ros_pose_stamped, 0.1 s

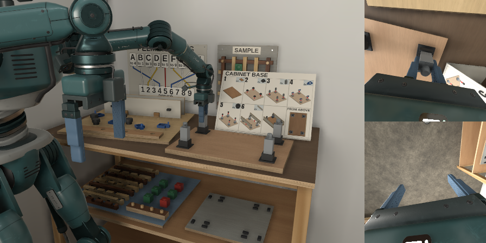R 501 -265 273, 0 0 -100, 0 100 0, 110. L 428 575 81, 0 0 -100, 8 100 0, 29. Base. Camera 820 -694 462, -35 89 -29, 93 36 0
right_pose: {position: {x: 0.5013, y: -0.2654, z: 0.2727}, orientation: {x: 0.000, y: 1.000, z: 0.001, w: 0.000}}
right_gripper: {position: 0.1100}
left_pose: {position: {x: 0.4283, y: 0.5753, z: 0.0810}, orientation: {x: -0.040, y: -0.999, z: 0.002, w: 0.002}}
left_gripper: {position: 0.0292}
base: {forward: 0.0000, left: 0.0000, turn_left: 0.000}

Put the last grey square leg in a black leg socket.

right_pose: {position: {x: 0.5019, y: -0.2645, z: 0.2728}, orientation: {x: 0.000, y: 1.000, z: 0.000, w: 0.000}}
left_pose: {position: {x: 0.4286, y: 0.5763, z: 0.0800}, orientation: {x: -0.040, y: -0.999, z: 0.001, w: 0.003}}
left_gripper: {position: 0.0443}
base: {forward: 0.0001, left: 0.0000, turn_left: 0.000}
